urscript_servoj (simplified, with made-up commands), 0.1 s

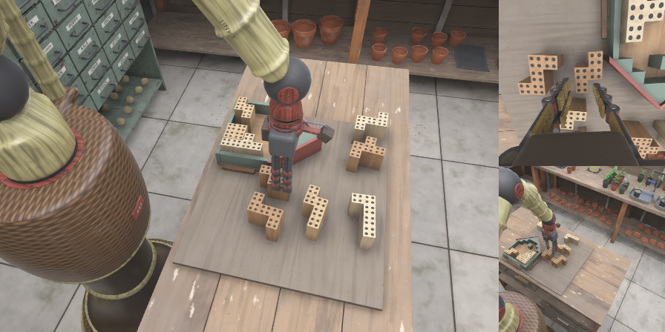R joints -9 20 32 96 0 32 -165, 561 83 959, 0 0 -100, 11 99 0, 42. Torso joints 320. Base. Camera 605 -425 1646, -15 60 -78, 98 17 -6
servoj([-0.1521, 0.3431, 0.5611, 1.6751, 0.0041, 0.5590, -2.8828])
rq_move(175)
set_torso([0.320])
set_base([0.000, 0.000, 0.0000])

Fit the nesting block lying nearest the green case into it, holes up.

servoj([-0.1529, 0.3650, 0.5718, 1.6658, 0.0026, 0.5369, -2.8807])
rq_move(252)
set_base([0.000, 0.000, 0.0001])
